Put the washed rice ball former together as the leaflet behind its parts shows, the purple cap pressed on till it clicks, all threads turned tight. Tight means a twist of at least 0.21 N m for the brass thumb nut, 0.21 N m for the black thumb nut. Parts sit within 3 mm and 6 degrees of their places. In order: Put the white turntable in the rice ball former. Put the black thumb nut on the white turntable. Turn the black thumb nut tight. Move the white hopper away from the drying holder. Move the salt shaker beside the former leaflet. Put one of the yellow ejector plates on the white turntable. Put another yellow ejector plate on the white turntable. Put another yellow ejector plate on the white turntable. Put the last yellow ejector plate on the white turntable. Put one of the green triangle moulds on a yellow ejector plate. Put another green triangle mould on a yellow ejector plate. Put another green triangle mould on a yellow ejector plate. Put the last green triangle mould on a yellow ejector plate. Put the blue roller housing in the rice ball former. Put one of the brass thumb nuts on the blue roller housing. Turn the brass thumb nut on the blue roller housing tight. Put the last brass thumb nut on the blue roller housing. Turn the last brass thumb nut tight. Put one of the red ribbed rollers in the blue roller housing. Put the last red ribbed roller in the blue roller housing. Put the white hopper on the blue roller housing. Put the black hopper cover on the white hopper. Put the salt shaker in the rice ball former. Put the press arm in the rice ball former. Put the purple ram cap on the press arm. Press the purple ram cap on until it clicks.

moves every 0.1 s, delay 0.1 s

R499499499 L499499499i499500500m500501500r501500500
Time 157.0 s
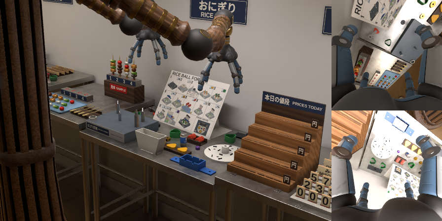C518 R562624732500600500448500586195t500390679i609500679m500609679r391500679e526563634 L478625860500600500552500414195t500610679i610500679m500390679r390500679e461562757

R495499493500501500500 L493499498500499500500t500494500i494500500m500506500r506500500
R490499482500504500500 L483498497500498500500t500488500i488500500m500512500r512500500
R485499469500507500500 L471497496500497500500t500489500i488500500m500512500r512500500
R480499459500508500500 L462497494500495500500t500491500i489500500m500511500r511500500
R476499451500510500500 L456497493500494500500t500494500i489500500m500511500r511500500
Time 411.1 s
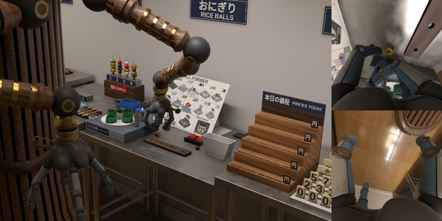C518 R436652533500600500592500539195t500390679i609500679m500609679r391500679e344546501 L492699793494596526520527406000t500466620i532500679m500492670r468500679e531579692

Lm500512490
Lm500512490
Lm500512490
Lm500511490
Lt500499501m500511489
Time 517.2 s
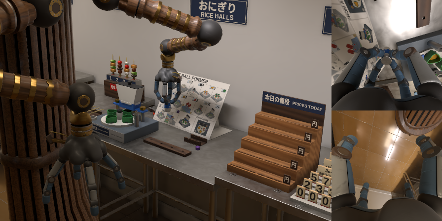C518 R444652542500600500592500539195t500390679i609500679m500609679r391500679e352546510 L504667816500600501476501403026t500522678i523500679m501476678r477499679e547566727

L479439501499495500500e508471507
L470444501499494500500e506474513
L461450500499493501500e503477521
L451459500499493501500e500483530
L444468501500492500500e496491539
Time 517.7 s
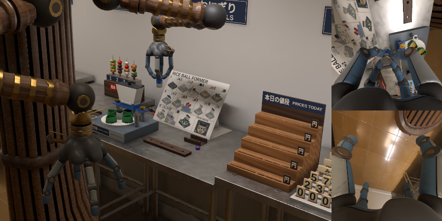C518 R444652542500600500592500539195t500390679i609500679m500609679r391500679e351546510 L491635815500600500486500401026t500522678i523500679m501476678r477499679e551550732

L438479501500491500500e491500547
L435489500499491501500e486504553
L435500500499491501500e481509556
L436510500500491500500e476517556
L439520500500491500500e471523553
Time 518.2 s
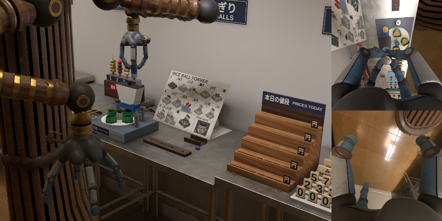C518 R444652542500600500592500539195t500390679i609500679m500609679r391500679e351546510 L458625815500600500503500400026t500522678i523500679m501476678r477499679e545550760

L441528500500491501500e467526548
L445534500500492501500r518502491e465529542
L448538499500492501500e464530536
L451542499500492501500e463530531
L455545500500493500500e463532525
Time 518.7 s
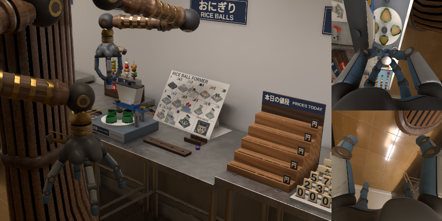C518 R444652542500600500592500538195t500390679i609500679m500609679r391500679e352546510 L426642815500600500519500402026t500522678i523500679m500476678r477500679e525564787

L462546500501494500500e467530517
L469545500501494501500e473525511
L479541500501496501500e481521504
L488536500501498501500e488518499
L495527501e494512497
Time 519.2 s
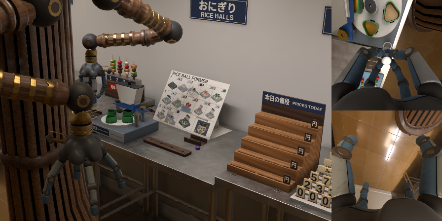C518 R444652542500600500592500539195t500390679i609500679m500609679r391500679e352546510 L407667814501600500530500405026t500522678i523500679m500476678r477500679e507580797

L499519501
L500511501500500500500
L500505500
hold
hold
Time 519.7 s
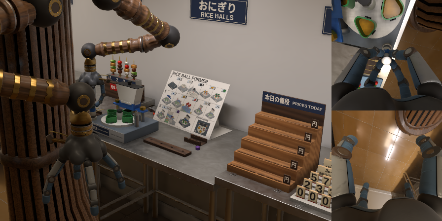C518 R444652542500600500592500539195t500390679i609500679m500609679r391500679e352546510 L406676814500600500531500405026t500522678i523500679m500476678r477500679e505584796

hold
L499501500
L499502499
L499503499499499500500
L500504500
L500505500
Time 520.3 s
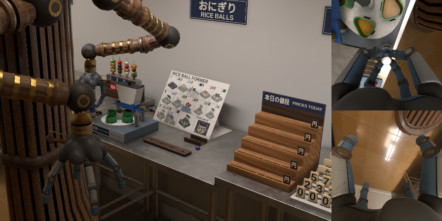C518 R444652542500600500592500539195t500390679i609500679m500609679r391500679e352546510 L406677814500600500532500405026t500522678i523500679m500476678r477500679e505584796

L499505500
L499504500
L499504500
L500504500
L500504500
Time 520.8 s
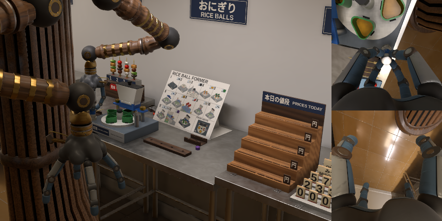C518 R444652542500600500592500539195t500390679i609500679m500609679r391500679e352546510 L406680814500600499532499405026t500522678i523500679m500476678r477500679e504586795

L499505500
L499505500
L499504500
hold
L499502500
